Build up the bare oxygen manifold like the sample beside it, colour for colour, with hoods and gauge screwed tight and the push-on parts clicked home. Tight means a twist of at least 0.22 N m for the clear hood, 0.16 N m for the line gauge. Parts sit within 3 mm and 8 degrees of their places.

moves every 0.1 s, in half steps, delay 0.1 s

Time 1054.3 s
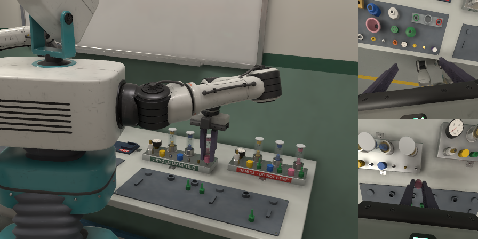C520 R528653569500600499590500457022e558565501 L398611556500600500600500491128e325556543

R470508557503492501500
R484520535
R493526517500498500500
R498518505
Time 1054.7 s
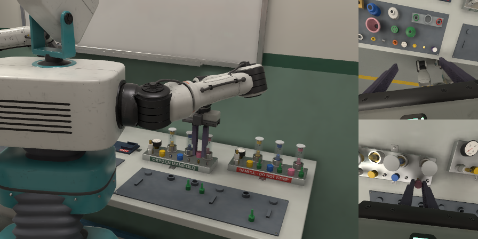C520 R522656580500600500592500461022e551566514 L398611556500600500600500491128e325556543

hold
R500500500
hold
hold
R500502500
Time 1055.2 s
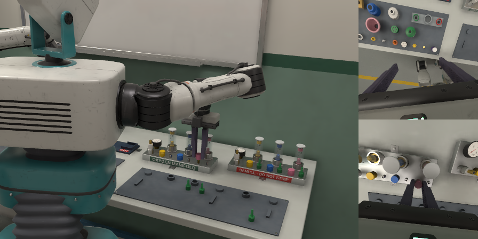C520 R522657581500600500592500462022e550567515 L398611556500600500600500491128e325556543

R500506500
R500512500
R500516500
R502518499
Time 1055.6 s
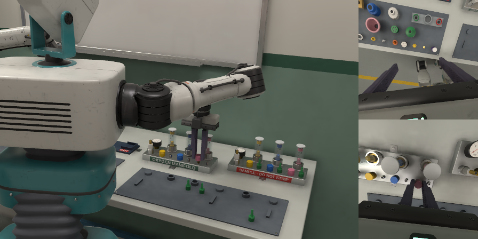C520 R522659581500600499592500462022e550567515 L398611556500600500600500491128e325556543

R500518500
R500510500
hold
hold
R500510500
